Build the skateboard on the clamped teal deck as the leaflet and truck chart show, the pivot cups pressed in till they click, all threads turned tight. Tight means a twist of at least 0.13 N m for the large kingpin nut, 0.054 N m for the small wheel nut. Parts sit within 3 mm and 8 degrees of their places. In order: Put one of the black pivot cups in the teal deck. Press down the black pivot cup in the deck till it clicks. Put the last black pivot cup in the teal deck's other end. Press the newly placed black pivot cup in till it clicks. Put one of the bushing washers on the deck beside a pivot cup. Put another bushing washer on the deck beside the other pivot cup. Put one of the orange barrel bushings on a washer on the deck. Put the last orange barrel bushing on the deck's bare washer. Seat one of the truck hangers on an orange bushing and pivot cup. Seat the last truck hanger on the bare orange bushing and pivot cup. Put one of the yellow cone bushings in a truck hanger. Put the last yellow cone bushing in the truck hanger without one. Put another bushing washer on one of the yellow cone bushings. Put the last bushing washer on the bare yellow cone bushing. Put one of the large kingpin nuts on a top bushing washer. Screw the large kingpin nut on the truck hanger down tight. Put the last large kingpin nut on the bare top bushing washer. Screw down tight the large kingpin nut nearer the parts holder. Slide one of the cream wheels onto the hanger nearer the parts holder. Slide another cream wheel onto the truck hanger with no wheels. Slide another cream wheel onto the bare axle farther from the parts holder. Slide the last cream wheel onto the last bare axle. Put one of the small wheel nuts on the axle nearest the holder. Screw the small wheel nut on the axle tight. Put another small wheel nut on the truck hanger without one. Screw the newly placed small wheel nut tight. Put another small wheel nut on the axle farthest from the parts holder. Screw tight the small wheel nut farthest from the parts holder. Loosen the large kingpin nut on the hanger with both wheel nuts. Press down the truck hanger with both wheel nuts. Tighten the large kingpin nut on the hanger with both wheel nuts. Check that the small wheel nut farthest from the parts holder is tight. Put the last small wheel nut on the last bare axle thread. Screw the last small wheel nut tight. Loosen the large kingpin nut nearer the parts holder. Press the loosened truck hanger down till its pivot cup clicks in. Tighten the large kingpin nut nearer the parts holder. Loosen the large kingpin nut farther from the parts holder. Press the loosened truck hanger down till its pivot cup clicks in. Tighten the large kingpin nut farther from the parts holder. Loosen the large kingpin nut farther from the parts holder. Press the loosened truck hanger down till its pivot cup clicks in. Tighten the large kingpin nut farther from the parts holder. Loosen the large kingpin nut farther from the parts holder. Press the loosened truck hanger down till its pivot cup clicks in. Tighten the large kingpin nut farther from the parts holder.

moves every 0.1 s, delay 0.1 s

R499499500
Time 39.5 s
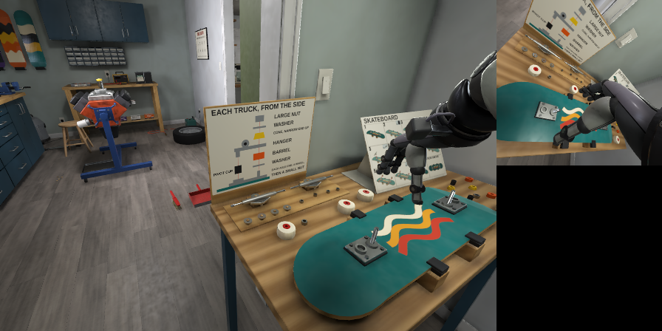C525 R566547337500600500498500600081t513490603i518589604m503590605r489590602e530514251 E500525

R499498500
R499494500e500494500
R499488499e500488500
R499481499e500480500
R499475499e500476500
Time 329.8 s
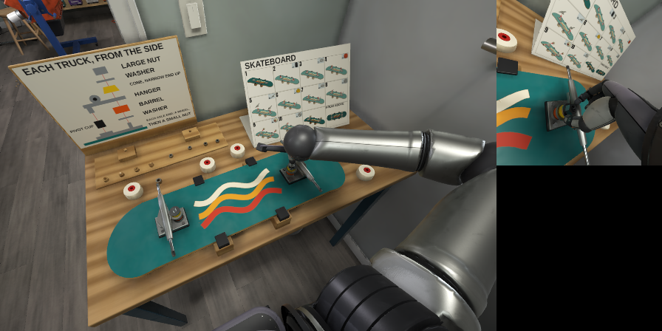C551 R534626354499600499530502595016t513520604i513559605m505537558r491535552e591564295 E475552

R499500500501433500500m500500502r500499502
R500499500502433500500
R500499501502433500500r500500501
R500499501502433500500m500500501
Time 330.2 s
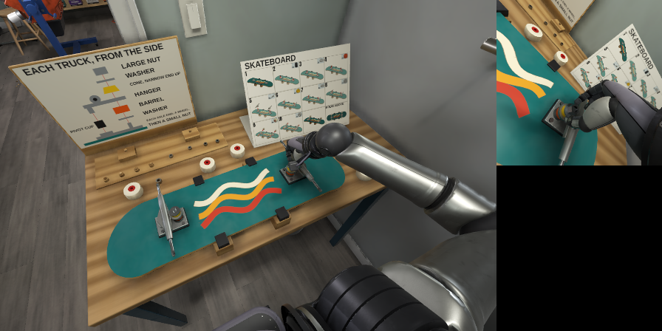C551 R533627354500600498455502589015t512520604i513559605m505536561r492534555e598585283 E475552

R499499501501433501500
R499499500500433501500
R500498500500433501500
R500497501501433501500
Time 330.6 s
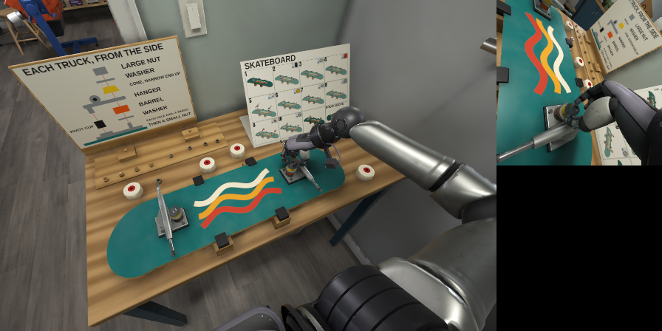C551 R533627354501600498405502533015t512520604i513559605m505536562r492534556e596576288 E475552

R498497501501433502500
R495497500500433502500
R495498499500433502500
R496499498500436501500
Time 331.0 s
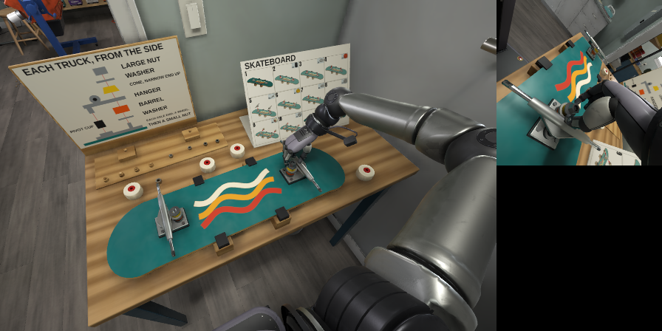C551 R534626354502600500409502458015t512520604i513559605m505536562r492534556e583559304 E475552

R497499498500454501500
hold
R499499499500491500500
hold
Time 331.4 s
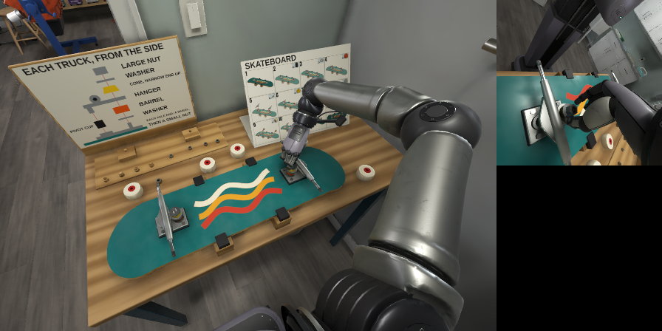C551 R533626354500600500447500415015t512520604i513559605m505536562r492534556e570556312 E475552

hold
hold
R500500499500501500500t500505500i500495500
R500500499
R500500499500502500500i500495500
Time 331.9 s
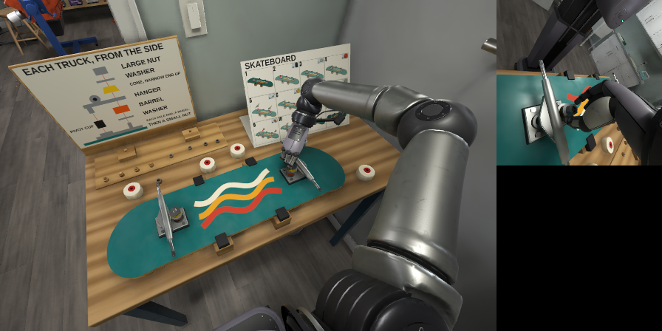C551 R533626354500600500449500414014t512521604i513558605m505536562r492534556e570556313 E475552

R499500499500502500500t500504500i500494500
R499499499500503500500t500504500i500494500
R499499499500505500500t500499500i500494500
R500499499500521500500t500503499i500496499
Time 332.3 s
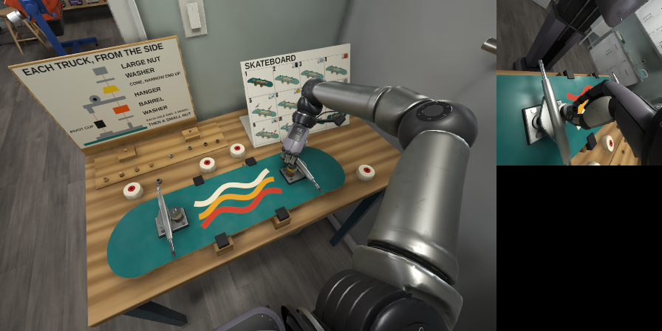C551 R533627354500600500447500415007t512525605i513552606m505536562r492534556e570556313 E475552

R500500499500539500500t501509498i502491497m500500499r500500498
R501500499500555500500t502515496i503487495m500500497
R502499499500563500500t502515495i502486494r500500497
R502499499500566500500t503515495i502484494m500500497e551526454
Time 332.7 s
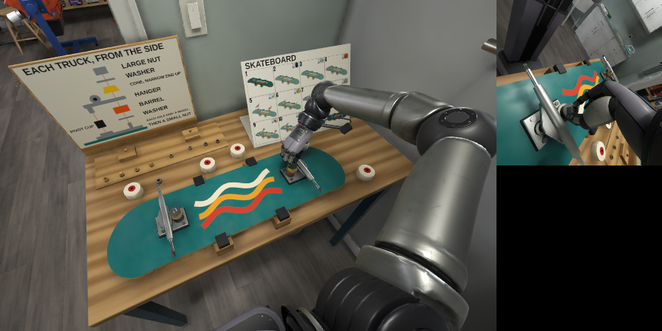C551 R534627354501600500421501439005t512526604i514551606m505537561r492534554e578557308 E475552

R500500499500567500500t504513496m500500497r500500498
R498500499500566501500r500500498e541571450
R497499499501565501500t503510497m500500497r500500498e528577454
R498499500501566501500
